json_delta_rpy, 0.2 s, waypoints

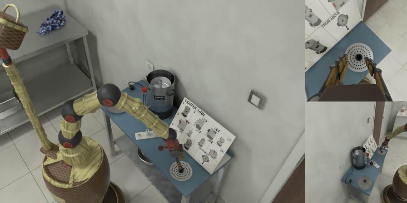R 370 -529 85, 16 -24 -96, -84 -54 0, 60. Base. Camera -474 -905 1557, 57 39 -72, 57 -82 0

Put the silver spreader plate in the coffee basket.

{"arm": {"position": {"x": -5.2, "y": -6.8, "z": -14.7}, "rotation": {"roll": -0.4, "pitch": 0.0, "yaw": -0.6}}, "base": {"forward": 0.2, "left": 0.1, "turn_left": 0.0}}
